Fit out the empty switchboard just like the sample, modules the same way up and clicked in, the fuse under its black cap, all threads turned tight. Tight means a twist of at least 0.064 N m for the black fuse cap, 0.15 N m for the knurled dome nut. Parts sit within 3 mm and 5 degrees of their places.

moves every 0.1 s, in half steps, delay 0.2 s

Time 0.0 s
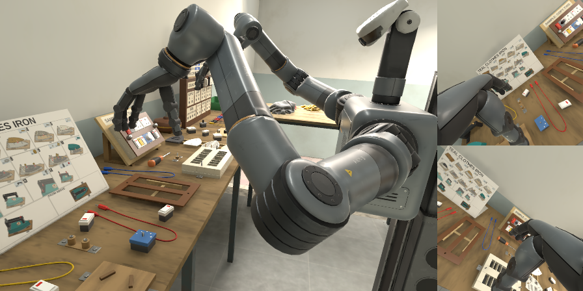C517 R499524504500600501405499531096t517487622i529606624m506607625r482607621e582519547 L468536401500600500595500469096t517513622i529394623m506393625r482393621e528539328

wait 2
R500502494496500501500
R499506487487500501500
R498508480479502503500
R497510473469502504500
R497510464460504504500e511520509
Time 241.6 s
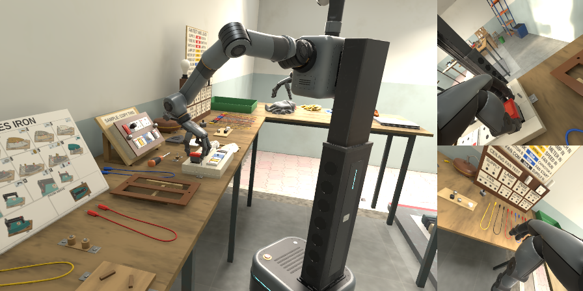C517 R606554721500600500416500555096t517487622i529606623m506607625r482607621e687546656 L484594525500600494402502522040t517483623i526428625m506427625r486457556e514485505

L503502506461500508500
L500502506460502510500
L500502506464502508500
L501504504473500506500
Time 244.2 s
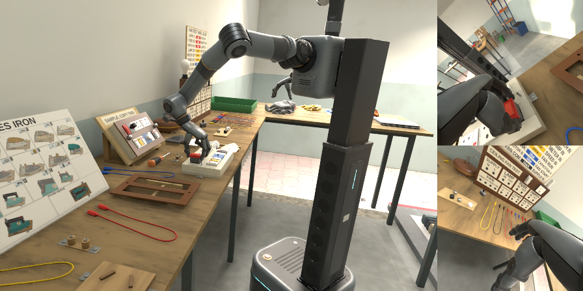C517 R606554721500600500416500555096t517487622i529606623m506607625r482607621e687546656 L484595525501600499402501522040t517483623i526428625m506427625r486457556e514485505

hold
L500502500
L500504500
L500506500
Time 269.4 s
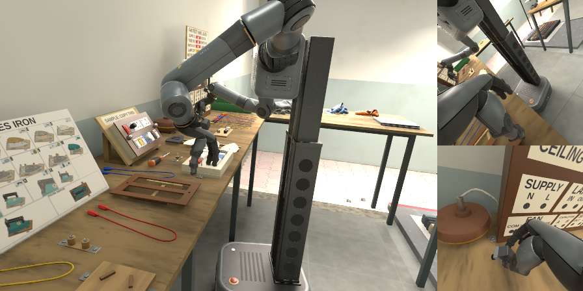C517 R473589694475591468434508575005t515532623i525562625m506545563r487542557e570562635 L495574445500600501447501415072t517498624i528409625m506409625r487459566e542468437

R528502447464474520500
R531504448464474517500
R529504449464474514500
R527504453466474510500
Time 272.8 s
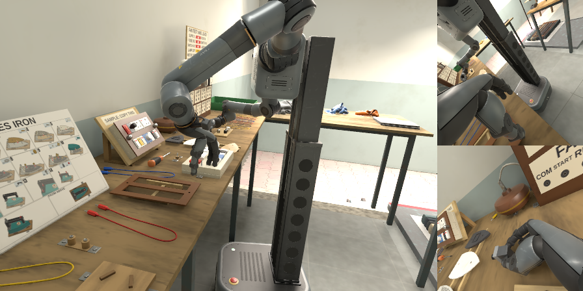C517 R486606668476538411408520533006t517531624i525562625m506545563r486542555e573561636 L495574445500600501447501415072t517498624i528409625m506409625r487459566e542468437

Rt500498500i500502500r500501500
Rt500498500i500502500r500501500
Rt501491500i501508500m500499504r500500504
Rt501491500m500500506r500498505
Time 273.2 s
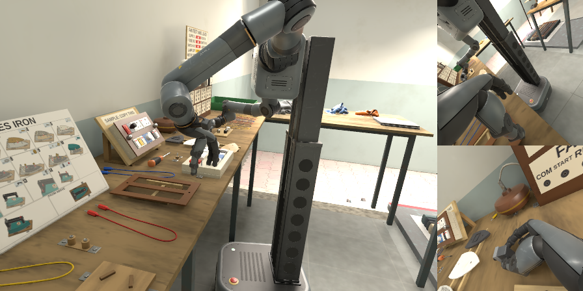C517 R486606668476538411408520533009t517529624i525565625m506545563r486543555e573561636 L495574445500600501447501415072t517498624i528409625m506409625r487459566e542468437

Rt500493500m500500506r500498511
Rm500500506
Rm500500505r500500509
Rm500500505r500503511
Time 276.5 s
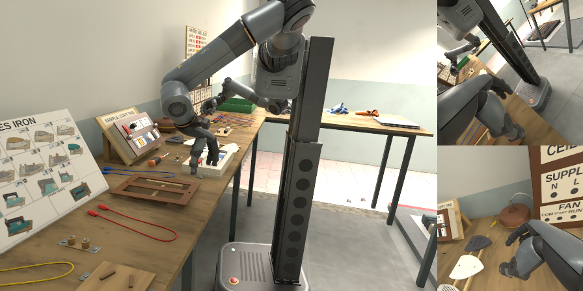C517 R488579671483570431409516539022t517520624i526573625m506544574r487540567e585556637 L495574445500600501447501415072t517498624i528409625m506409625r487459566e542468437

R492498477576496482500
R494500479574498483500
R495502480576498485500
R495506480577498483500
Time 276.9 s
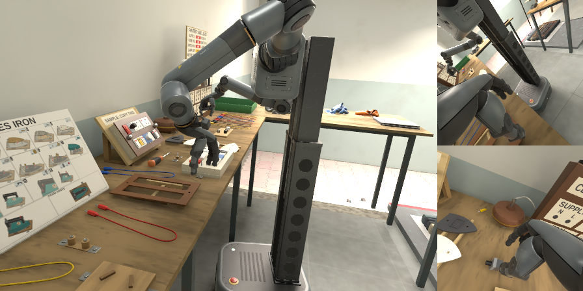C517 R487579668496598481410505543022t517520624i526573625m506544574r487540567e591554634 L495574445500600501447501415072t517498624i528409625m506409625r487459566e542468437

R497510479576498482500
R497524481569498486500
R495538486557498488500
R498548491539498492500
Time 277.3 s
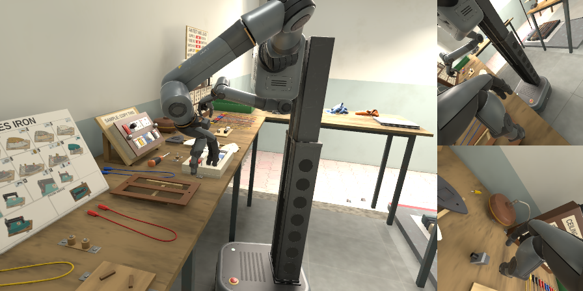C517 R486580665507593537409491541022t517520624i526573625m506544574r487540567e592554632 L495574445500600501447501415072t517498624i528409625m506409625r487459566e542468437

R500550497523498495500
R503540500
R501524501501500499500
R501512501
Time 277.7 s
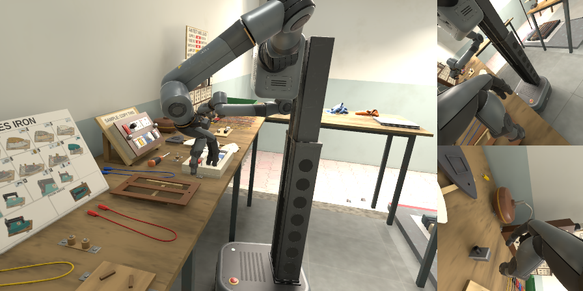C517 R485588663512576564408484536022t517520624i526573625m506544574r487540567e591555631 L495574445500600501447501415072t517498624i528409625m506409625r487459566e542468437

hold
hold
hold
R500502503
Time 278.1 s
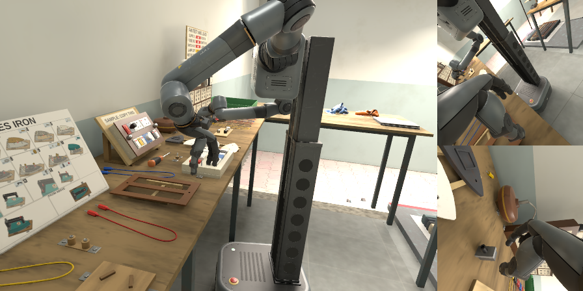C517 R486592663512575565408484536022t517520624i526573625m506544574r487540567e591555631 L495574445500600501447501415072t517498624i528409625m506409625r487459566e542468437

R497506506
R495512507
R495516507
R497518506
R499520501
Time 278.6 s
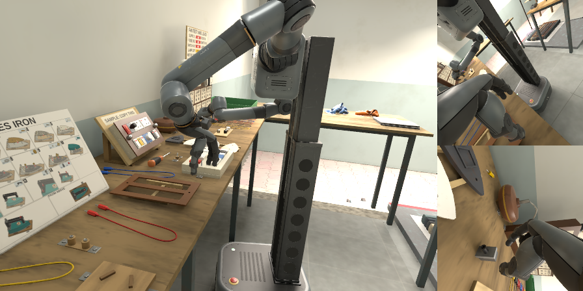C517 R485593664512575565408485536022t517520624i526573625m506544574r487540567e591555631 L495574445500600501447501415072t517498624i528409625m506409625r487459566e542468437

R500524500
R500530500
R500530500
R500526500
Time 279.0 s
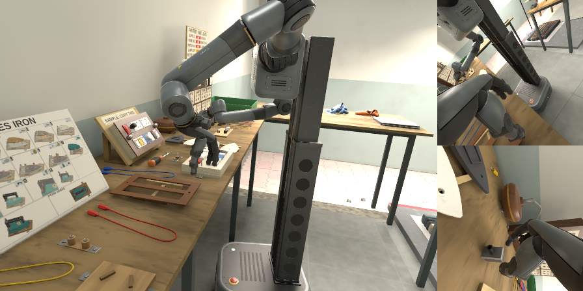C517 R485598665513575564408485536022t517520624i526573625m506544574r487540567e590556631 L495574445500600501447501415072t517498624i528409625m506409625r487459566e542468437

R500518500
R500510500
hold
R500502500
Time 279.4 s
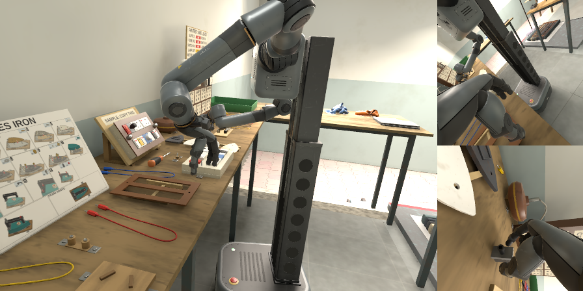C517 R485603665512575564408485536022t517520624i526573625m506544574r487540567e589556631 L495574445500600501447501415072t517498624i528409625m506409625r487459566e542468437

hold
hold
Rt500504500i500497500
Rt500506500i499495500
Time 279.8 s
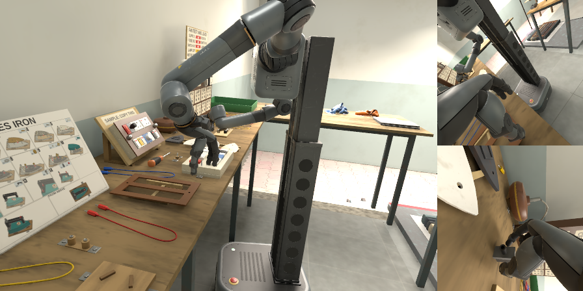C517 R485604664512575564408485536022t517520624i526573625m506544574r487540567e589556631 L495574445500600501447501415072t517498624i528409625m506409625r487459566e542468437

Rt500506500i499495500
Rt500505500i499494500
Rt500505500i499494500
Rt500505500i499494500
Rt500505500i499494500
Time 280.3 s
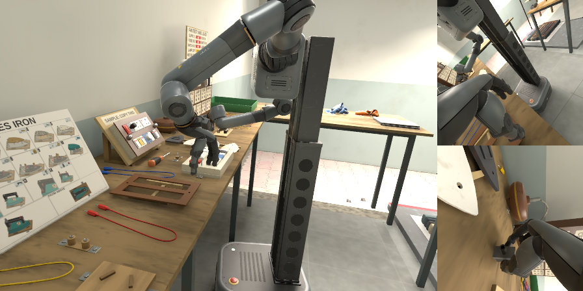C517 R485604664512575564408485536013t517526624i525567625m506544574r487540567e589556631 L495574445500600501447501415072t517498624i528409625m506409625r487459566e542468437

Rt501503499i500497499
Rt501508497i499492497m500500499r500500498
Rt502513496i499487495m500500497r500500497
R500498500t502515496i499486495
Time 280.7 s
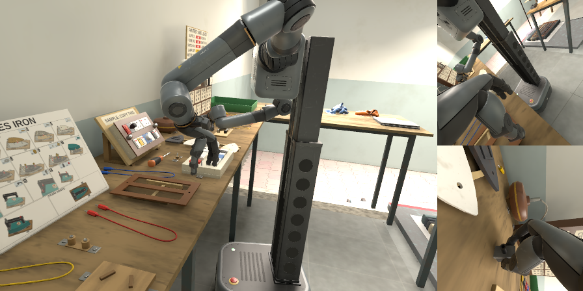C517 R485604664512575564408485536008t516528624i525563626m506544574r487540567e589556631 L495574445500600501447501415072t517498624i528409625m506409625r487459566e542468437

R500492500i499486495m500500497r500500497
R500486500t502514496i499486495m500500497r500500497
R500472500m500500497
R500460500m500500497r500500497
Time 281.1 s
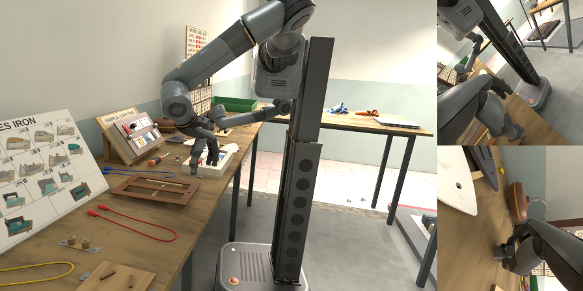C517 R485603664512575564408485536006t516530623i525562625m506544571r487540564e589556631 L495574445500600501447501415072t517498624i528409625m506409625r487459566e542468437

R500454500e503496506
R500456500t503510497i499488496m500500497r500500497
R500466500496500501500t503507498i499491497m500500497r500501497
R501478501491502502500m500500497
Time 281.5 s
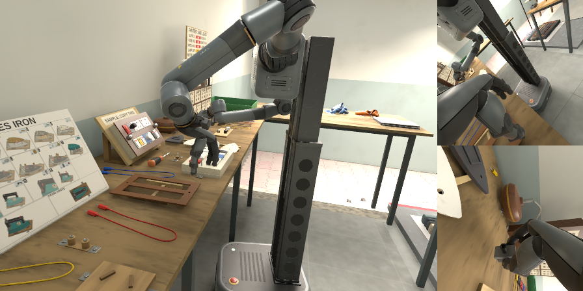C517 R485595665512575564408484536005t515531623i525562625m506544568r487540560e590555631 L495574445500600501447501415072t517498624i528409625m506409625r487459566e542468437

R503488503477502505500m500500497
R504494504460500507500m500501498r500501499
R508496506447500511500
R507496507439502513500t502509498r500501499e519486512
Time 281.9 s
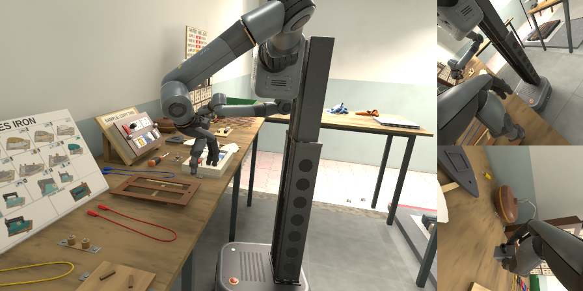C517 R485590665511581557409486538007t516530623i525562625m506544564r487541557e591555631 L495574445500600501447501415072t517498624i528409625m506409625r487459566e542468437

R507498507434502514500t502511497i499489496e517484522
R507498507431500514500t502513497i499487496
R508498506431500514500t502515496i499485495
R508500506433500513500t503517495i499484494
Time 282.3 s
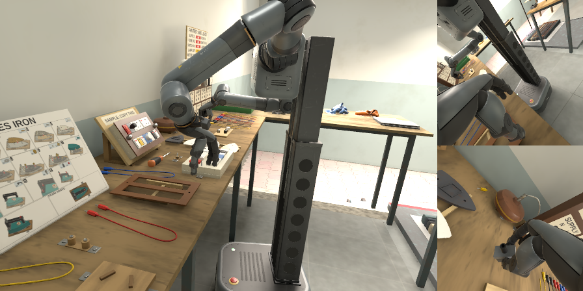C517 R486590665503599516409496542007t516530623i525562625m506545563r486542556e595552633 L495574445500600501447501415072t517498624i528409625m506409625r487459566e542468437

R508502506434500514500t503518494i498481492
R508504506436502513500
R505504506444502510500t504518495
R504506504457502510500
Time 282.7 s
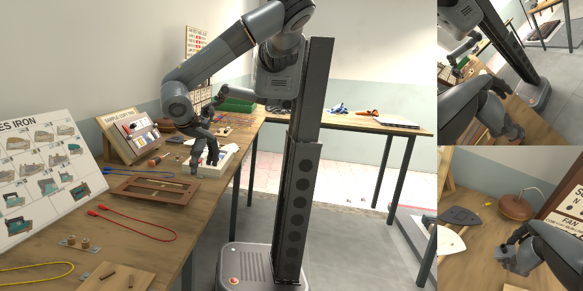C517 R488590664493594466409508540006t515531623i525561625m506545563r486542556e597549639 L495574445500600501447501415072t517498624i528409625m506409625r487459566e542468437

R503514503473500506500
R501524499487500504500t505515496i499485494
R500532500t504509498i499490497r500501500
R500540500t504507498i499492497
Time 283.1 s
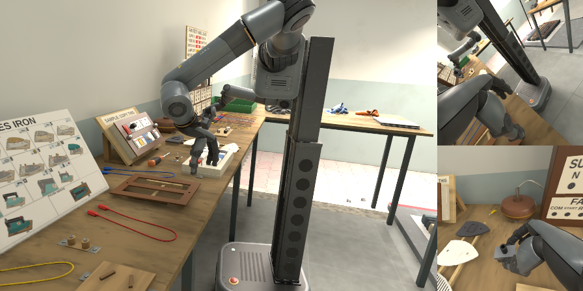C517 R488592665487577438408515537006t515531623i525561625m506545563r486542556e595549642 L495574445500600501447501415072t517498624i528409625m506409625r487459566e542468437

R500542500
R500538500
R500526500
R500514500
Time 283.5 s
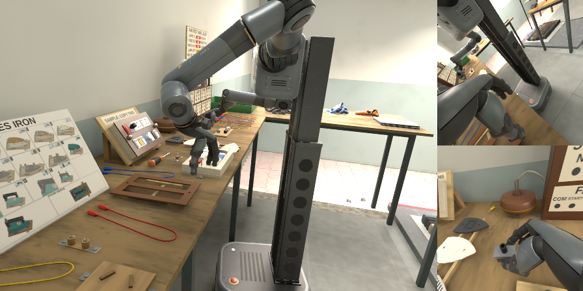C517 R488600665486576436408514537007t517529623i525562625m506545563r486543556e594550640 L495574445500600501447501415072t517498624i528409625m506409625r487459566e542468437

R501508499
hold
R500500500
hold
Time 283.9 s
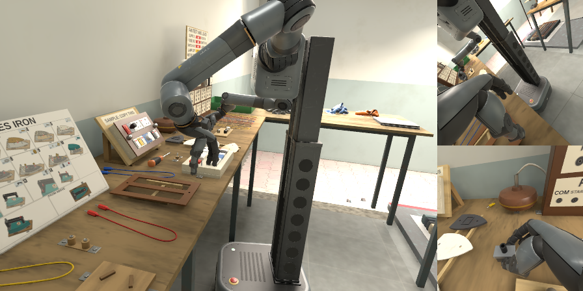C517 R488604665486576437408514537007t517529623i525561624m506545563r486543556e593551640 L495574445500600501447501415072t517498624i528409625m506409625r487459566e542468437

hold
R500500500
R500502500499502501500
R501508499499504501500
R501512499498506504500
R501512499498506504500
R501510499498506504500
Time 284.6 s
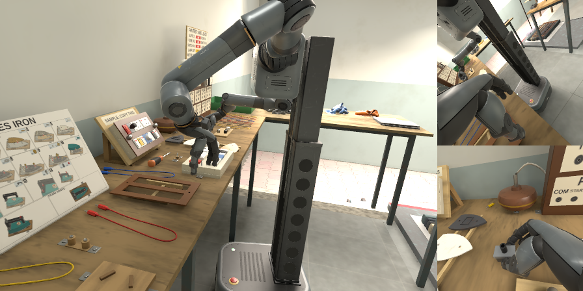C517 R488605664485576436409514538007t517529623i525561624m506545563r486543556e593551639 L495574445500600501447501415072t517498624i528409625m506409625r487459566e542468437

R503508497
R501506499499504501500
hold
hold
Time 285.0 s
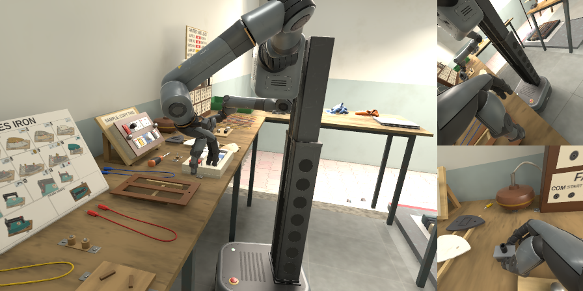C517 R488607664480574436410512542007t517529623i525561624m506545563r486543556e593552636 L495574445500600501447501415072t517498624i528409625m506409625r487459566e542468437

Rt501508498
hold
Rt501506499i500494499
Rt501502500i500498500
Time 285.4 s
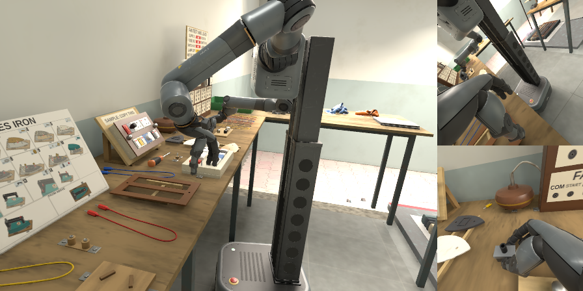C517 R488607664479574436410512543007t517529623i525561624m506545563r486543556e593552636 L495574445500600501447501415072t517498624i528409625m506409625r487459566e542468437

Rt501499500i500501500
Rt500499500
Rt500498500i500502500
Rt500498500i500502500
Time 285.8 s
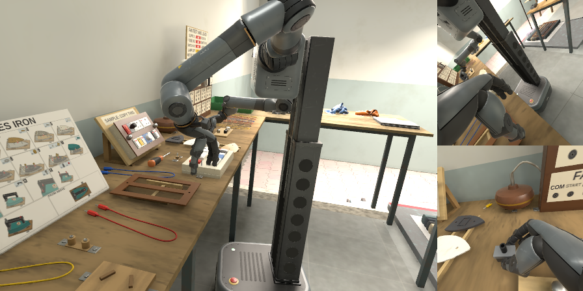C517 R488607664479574436410512543009t517528623i525563625m506545563r486543556e593552636 L495574445500600501447501415072t517498624i528409625m506409625r487459566e542468437

Rt500494500i500507500m500500502r500499502
Rt500492500i501508500m500499506r500498505
Rt500494500i501507500m500500506r500497506
Rm500500506r500498507
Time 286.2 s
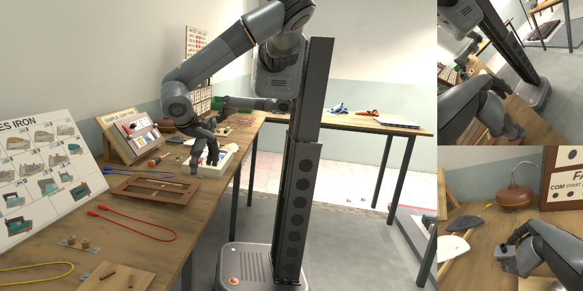C517 R488607664479574436410512543015t517524623i525567625m506545564r486543557e593552636 L495574445500600501447501415072t517498624i528409625m506409625r487459566e542468437

Rm500500506r500499505
Ri500501500r500500504
Rm500499504
R501496501
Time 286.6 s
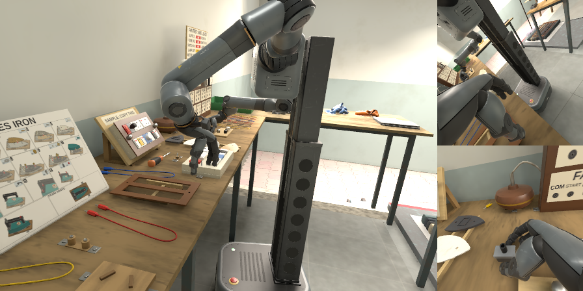C517 R488607664479574436410512543022t517520623i526572625m506544572r487540565e593552636 L495574445500600501447501415072t517498624i528409625m506409625r487459566e542468437

R503490506
R504480513
R504474516
R505472514
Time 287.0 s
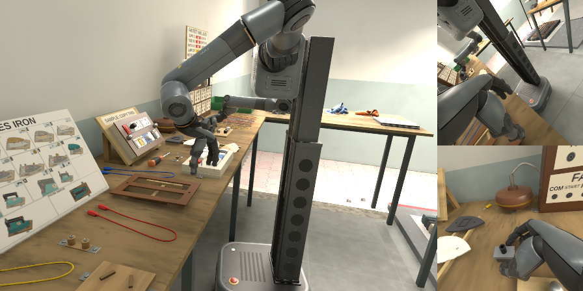C517 R489606665479574436410512543022t517520623i526573625m506543575r487540566e594552636 L495574445500600501447501415072t517498624i528409625m506409625r487459566e542468437

R505470512
R502464509
R500456503
R500448500
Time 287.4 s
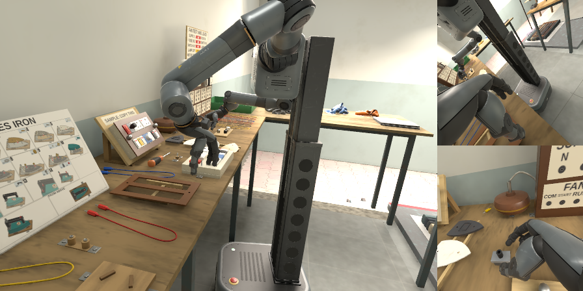C517 R490599668479574436410512543022t517520623i526573625m506543575r487540566e595550638 L495574445500600501447501415072t517498624i528409625m506409625r487459566e542468437

R500442500
R500454500
R500472500
R500488500
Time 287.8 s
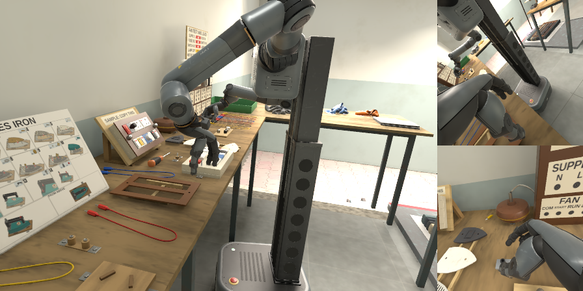C517 R490588668479574436410512543022t517520623i526573625m506543575r487540566e597548640 L495574445500600501447501415072t517498624i528409625m506409625r487459566e542468437

hold
hold
Rt500499500i500502500
Rt500492501i501510501m500501511
Rt500481501i502521501m500510531
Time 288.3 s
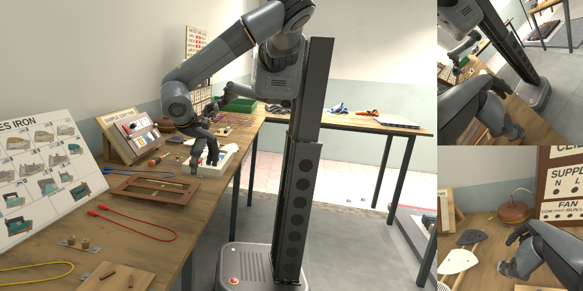C517 R490585668479574436410512543022t517520623i526573625m506543575r487540566e598547641 L495574445500600501447501415072t517498624i528409625m506409625r487459566e542468437

Rt500474500i502525500m500539547
Rt500475498i502523498m500560538
Rt500484497m500546520
Ri501506498m500528502
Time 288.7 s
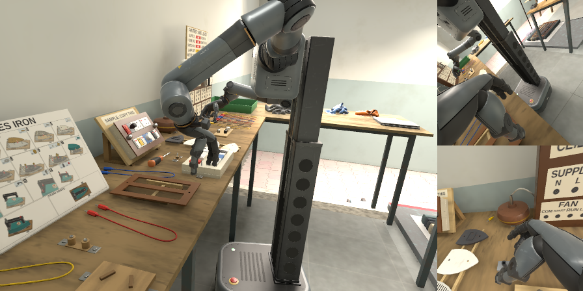C517 R490585668479574436410512543064t516499625i528597626m506563616r487540566e598547641 L495574445500600501447501415072t517498624i528409625m506409625r487459566e542468437

Rm500513499
hold
Rt500506502i500499501m500498500
R499500499504492499500t500511502i499494501m500489500
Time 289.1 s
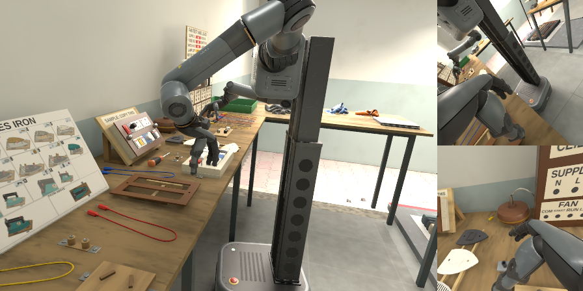C517 R490585668479574436410512543096t516488622i529604624m506604625r487540566e598547641 L495574445500600501447501415072t517498624i528409625m506409625r487459566e542468437

R497500497507482499500i499489501m500488500
R494500497514462498500t500506500i499489500m500490500
R492502494523444498500t500502500i500497500m500495500
R491502490528430501500t500502500i500498500m500497500
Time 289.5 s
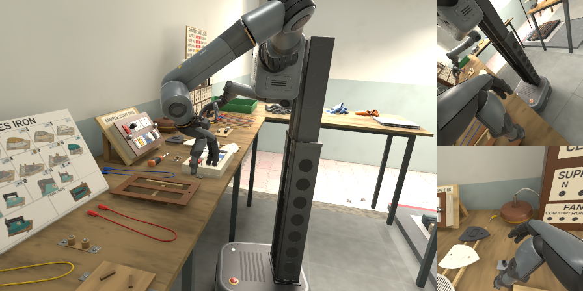C517 R490586667486577437407511534081t517498624i528595625m506595625r487540566e597547643 L495574445500600501447501415072t517498624i528409625m506409625r487459566e542468437

R491502487531420504500t500501500i500501500m500499500
R494502484531416510500t500506501i500497500m500497500r500500499
R495502483530416515500t500502500i500499500m500499500r500500501
R496504484527416521500t500503500i500500499m500498500r500500501
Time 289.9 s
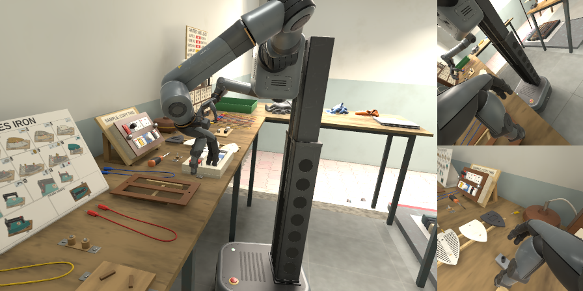C517 R489587665515589458402508481075t517500624i528592625m506592625r487540566e589543658 L495574445500600501447501415072t517498624i528409625m506409625r487459566e542468437

R501504486524416524500t500497499m500501500r500500501
R501504486520416528500t500499500i500501500m500500499
R500504489514418530500t500500499i500499500m500501500
R502510490509430527500t500501500
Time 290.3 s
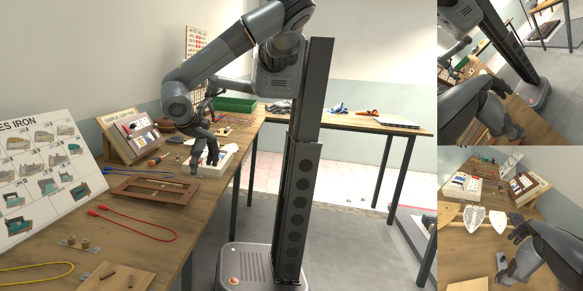C517 R488588663517598490433504426073t517502624i528592624m506590625r487540567e581539667 L495574445500600501447501415072t517498624i528409625m506409625r487459566e542468437

R503518492503446521500
R502518496501466513500
R501516499501482507500
R500510500
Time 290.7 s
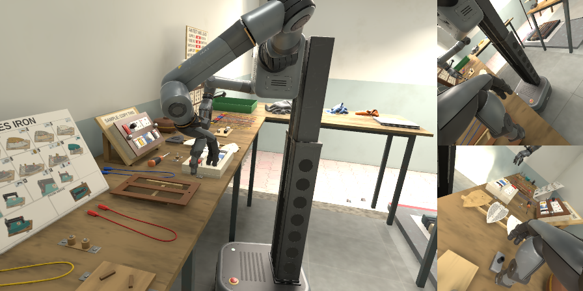C517 R488591661501600500475501403072t517502624i528590625m506591625r487540567e577537670 L495574445500600501447501415072t517498624i528409625m506409625r487459566e542468437

hold
hold
R500506500t500501500i500498500m500498500
R500514500t500504500i499495500m500495500
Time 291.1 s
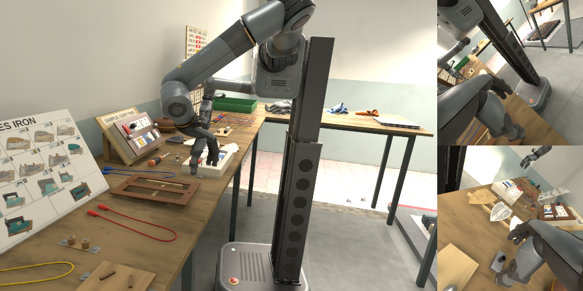C517 R488593661499600501479501402072t517502624i528590625m506591625r487540567e576538670 L495574445500600501447501415072t517498624i528409625m506409625r487459566e542468437

R499524501i499494500
R499534501t500504500i499495500m500495500
R499538501500502500500t500504500i499495500m500495500
R497536500t500504500i500495500m500495500
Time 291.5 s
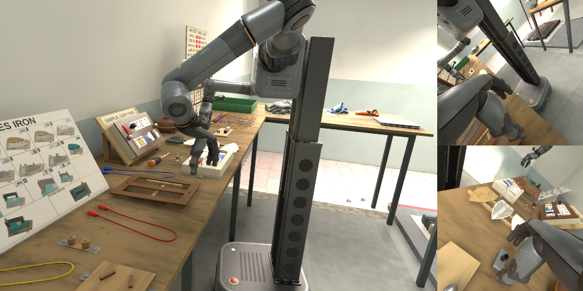C517 R488597661499600501479501402064t517505624i527585625m506587625r487540567e576538669 L495574445500600501447501415072t517498624i528409625m506409625r487459566e542468437

R500528500t500504500i500495500m500495500
R500516500t500504500i500495500m500495500
R500506500t500504500i500495500m500495500
Rt500504500i500495500m500495500
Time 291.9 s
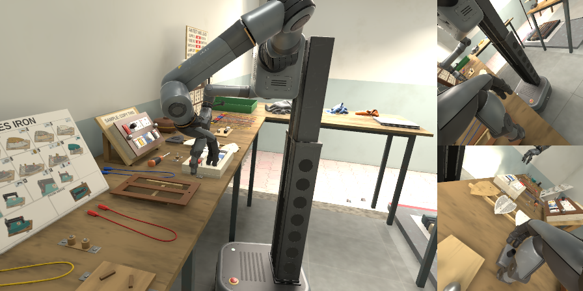C517 R487604661499600501478501402054t517509624i527580625m506581625r487540567e574540668 L495574445500600501447501415072t517498624i528409625m506409625r487459566e542468437

Rt500504500i500495500m500495500
R500500500t500504500i500495500m500495500
Rt500505500i500495500m500495500
Rt500500499i500499500m500498500
